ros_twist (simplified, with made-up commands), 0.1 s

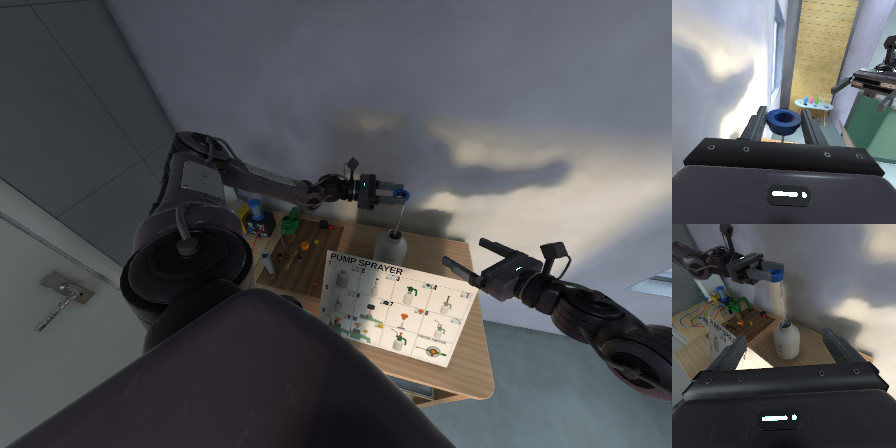R 539 80 369, 25 89 -38, 96 -27 0, 110. L 583 312 375, 66 -75 0, -75 -66 0, 48. Base. Head 48 48. Camera 109 61 808, 44 50 -75, 75 -67 0

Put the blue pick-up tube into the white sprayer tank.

right_twist: {linear: {x: 0.000, y: 0.000, z: 0.000}, angular: {x: 0.00, y: 0.00, z: 0.00}}
right_gripper: {position: 0.110}
left_twist: {linear: {x: 0.010, y: -0.007, z: -0.158}, angular: {x: 0.00, y: 0.00, z: 0.00}}
left_gripper: {position: 0.048}
cmd_vel: {linear: {x: 0.000, y: 0.000}, angular: {z: 0.00}}
head: {pan: 0.00, tilt: 0.00}
